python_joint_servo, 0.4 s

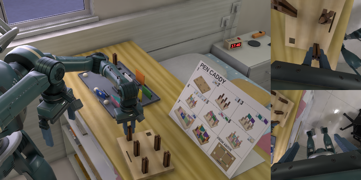R joints 124 21 -89 101 -56 96 -98, 351 -28 332, 0 0 -100, 0 -100 0, 110. L joints 56 57 -56 107 74 -98 -4, 439 284 69, 2 -1 -100, -75 -67 -1, 20. Torso joints 412. Base. Camera 799 -563 980, -29 74 -60, 93 37 1
right.servo_j([2.170, 0.360, -1.555, 1.757, -0.974, 1.681, -1.705])
right.gripper.move(0.110)
left.servo_j([0.979, 0.988, -0.982, 1.872, 1.288, -1.715, -0.074])
left.gripper.move(0.020)
torso.move(0.412)
base.move(0.000, 0.000, 0.000)

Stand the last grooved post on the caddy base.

right.servo_j([2.171, 0.359, -1.554, 1.755, -0.974, 1.682, -1.706])
left.servo_j([0.983, 0.984, -0.984, 1.869, 1.290, -1.727, -0.074])
left.gripper.move(0.034)
